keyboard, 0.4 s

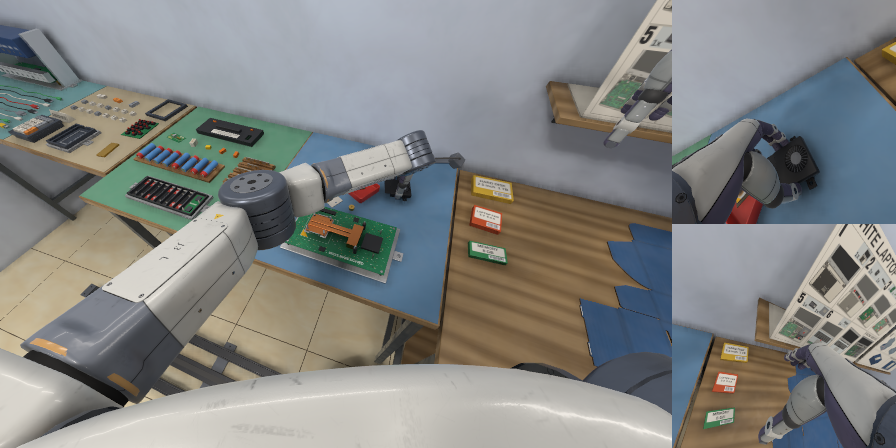R 416 198 325, 0 100 0, 73 0 68, 96, tips 15 -12 123, 21 106 124, 4 106 125, -13 107 122, -28 104 102. L 178 512 509, 0 100 0, -7 0 -100, 54, tips 15 -12 124, 24 -80 125, 7 -81 125, -10 -41 60, -21 -40 55. Base. Head -5 54. Camera 532, 0 81 59, 100 0 0

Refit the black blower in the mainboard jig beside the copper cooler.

L> r16 x15 ring 0 0 -1 little 0 -1 -2
